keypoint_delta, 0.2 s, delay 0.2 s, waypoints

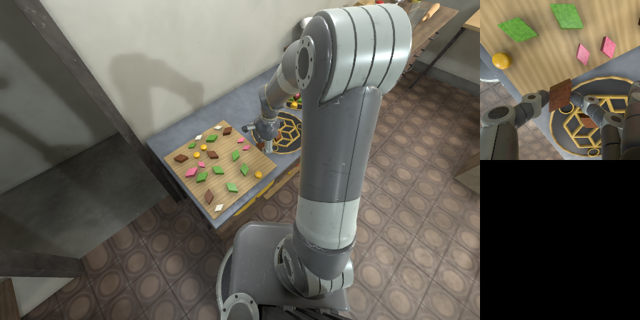R 105 691 524, -1 100 6, -20 -6 98, 32, tips 0 -29 176, 30 114 166, 0 26 178, -30 114 165. Camera 784, 0 84 54, 100 0 0

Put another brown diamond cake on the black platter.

R538490611491499512517501484t500502500i500504497m500496499r500499500
